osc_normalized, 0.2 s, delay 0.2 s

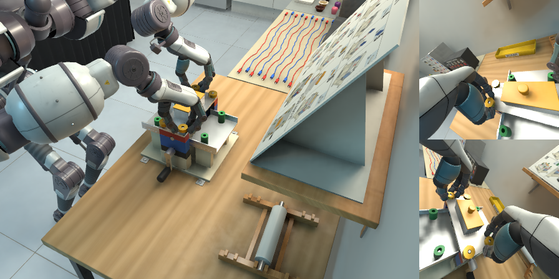R 727 -99 975, 1 0 -100, 76 65 1, 22, tips 21 39 152, 34 82 154, 8 82 153. L 667 92 975, -1 1 -100, -79 -62 0, 23, tips 20 -36 152, 35 -80 154, 9 -79 153. Base. Camera 1121 -716 1607, -32 65 -68, 89 45 1

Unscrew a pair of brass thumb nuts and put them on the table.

[0.001, 0.003, 0.000, 0.004, -0.001, -0.564, 0.62, -0.001, -0.010, 0.002, -0.003, -0.009, 0.000, 0.003, -0.003, 0.003, -0.003, 0.001, 0.000, -0.004, 0.003, -0.474, 0.59, 0.003, 0.010, 0.003, 0.000, 0.000, 0.000, 0.006, -0.006, 0.006, 0.000, 0.000, 0.000]
